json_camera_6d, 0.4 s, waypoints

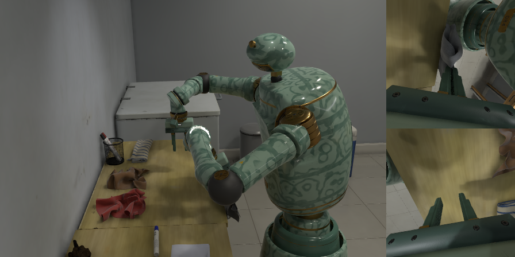R -52 78 1699, 3 94 34, -100 4 -2, 36. L 108 208 1418, 46 83 30, 89 -45 -11, 3. Base. Camera 1482, -3 -94 -33
{"right": {"position": [-0.052, 0.078, 1.699], "rotation": [0.034, 0.336, -0.941, -0.999, 0.042, -0.022], "gripper": 0.036}, "left": {"position": [0.108, 0.208, 1.418], "rotation": [-0.040, -0.322, 0.946, 0.887, -0.447, -0.115], "gripper": 0.003}, "base": [0.000, 0.000, 0.000]}

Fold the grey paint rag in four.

{"right": {"position": [-0.052, 0.078, 1.699], "rotation": [0.036, 0.335, -0.941, -0.999, 0.042, -0.023], "gripper": 0.036}, "left": {"position": [0.062, 0.222, 1.414], "rotation": [-0.039, -0.322, 0.946, 0.889, -0.443, -0.114], "gripper": 0.003}, "base": [0.000, 0.000, 0.000]}
